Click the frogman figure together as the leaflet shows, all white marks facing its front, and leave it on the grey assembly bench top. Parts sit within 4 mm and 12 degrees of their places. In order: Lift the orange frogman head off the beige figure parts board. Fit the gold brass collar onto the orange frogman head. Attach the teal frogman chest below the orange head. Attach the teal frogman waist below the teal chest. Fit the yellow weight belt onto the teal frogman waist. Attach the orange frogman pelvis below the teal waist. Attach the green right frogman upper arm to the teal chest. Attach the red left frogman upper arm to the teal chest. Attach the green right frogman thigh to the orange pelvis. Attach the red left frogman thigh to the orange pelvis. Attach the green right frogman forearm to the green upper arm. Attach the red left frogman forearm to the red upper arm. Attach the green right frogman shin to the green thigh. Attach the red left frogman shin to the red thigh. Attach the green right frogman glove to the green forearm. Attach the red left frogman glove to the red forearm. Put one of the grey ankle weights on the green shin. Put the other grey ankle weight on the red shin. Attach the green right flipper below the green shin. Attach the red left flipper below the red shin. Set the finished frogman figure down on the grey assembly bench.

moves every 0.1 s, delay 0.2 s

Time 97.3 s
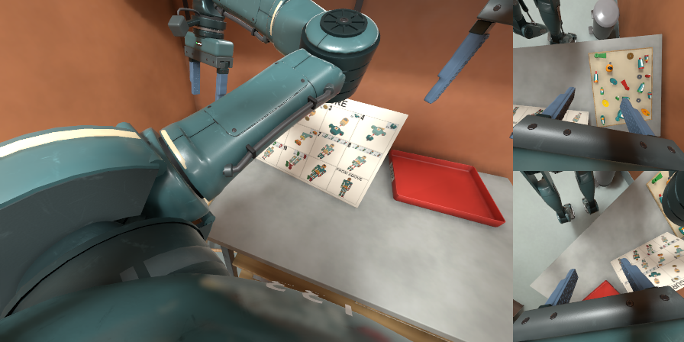C544 R564529308488599503438490578079e588486233 L470554373483597486425496566082e526517324 E547544

R498534509501513523500 L432482461477482536462e482543525
R498534508500512524500 L439467460476482537500e478544524
R498535509499512524500e523537497 L447455460476481538500e473544522
R499535509498511523500 L461445462476481538500e471543519
R499532509497510523500 L473435465476480538500e467538517
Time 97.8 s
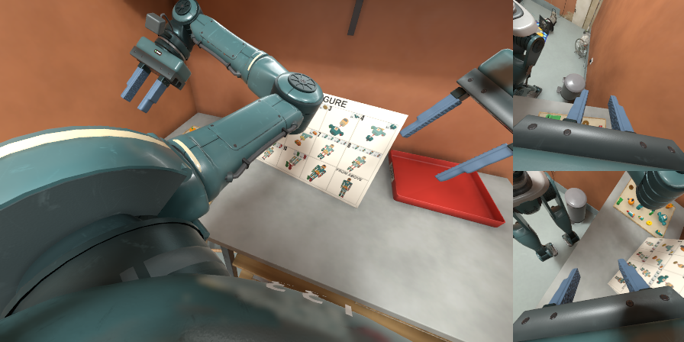C544 R563549313447584513470468590070e603501231 L432545352443552436418465545033e517538337 E547544

R500534508496509524500 L487431469477480538500e463538515
R500533509496509525500 L501426474477479538500e458535514
R500533509495509525500 L516425479478477538500e455530512
R500532508494507524500 L529427484479475537500e452523511
R501531508494506524500 L543433490481474536500e450518509
